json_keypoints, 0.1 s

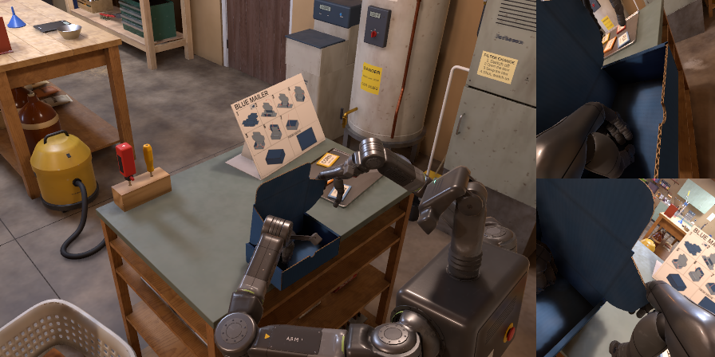R 546 -170 985, 1 11 -99, 98 18 3, 51, tips 15 14 124, 21 82 125, 4 79 125, -13 80 122, -28 82 110. L 522 30 875, 0 0 -100, -57 82 0, 7, tips 16 -39 121, 21 -61 123, 4 -62 123, -13 -67 122, -28 -69 109. Base. Camera -188 827 1874, 59 -59 -55, -70 -71 2
{"right": {"points": [544.9, -184.0, 1103.8, 511.0, -176.9, 983.5, 581.1, -163.9, 985.6], "thumb": [14.8, 14.3, 124.5], "index": [20.9, 81.9, 125.3], "middle": [4.3, 79.5, 125.4], "ring": [-12.7, 80.3, 121.8], "little": [-27.7, 81.9, 109.6]}, "left": {"points": [522.1, 30.5, 995.1, 514.1, 41.6, 875.1, 529.4, 19.4, 875.1], "thumb": [16.1, -39.2, 120.9], "index": [21.0, -60.7, 122.9], "middle": [4.2, -61.6, 123.2], "ring": [-12.6, -66.8, 121.8], "little": [-28.0, -69.5, 109.2]}, "base": [0.0, 0.0, 0.000]}

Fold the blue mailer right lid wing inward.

{"right": {"points": [527.5, -179.3, 1100.5, 495.7, -170.5, 979.9, 564.3, -157.8, 983.0], "thumb": [14.7, 14.4, 124.5], "index": [20.9, 77.9, 125.3], "middle": [4.4, 79.7, 125.5], "ring": [-12.7, 80.1, 121.8], "little": [-27.8, 82.0, 109.6]}, "left": {"points": [521.2, 31.9, 984.3, 506.7, 52.8, 864.9, 532.1, 16.0, 863.8], "thumb": [15.0, -27.5, 124.0], "index": [21.0, -67.1, 125.4], "middle": [4.2, -66.8, 125.6], "little": [-27.9, -69.3, 109.2]}, "base": [-0.1, 0.1, 0.001]}
